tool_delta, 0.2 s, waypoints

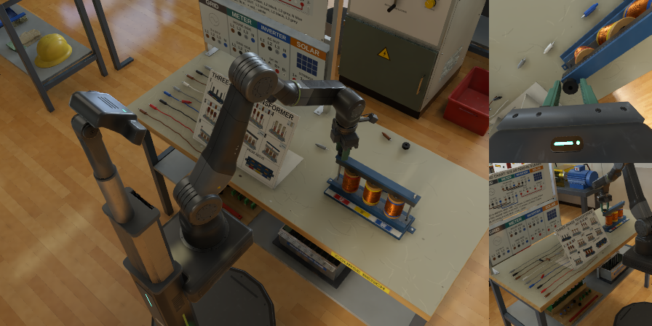R 266 1247 1058, 0 100 0, 27 0 -96, 38. Base. Camera 1437, -4 77 63, 100 5 0

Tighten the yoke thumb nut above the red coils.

R500500500500500500462 B500500500
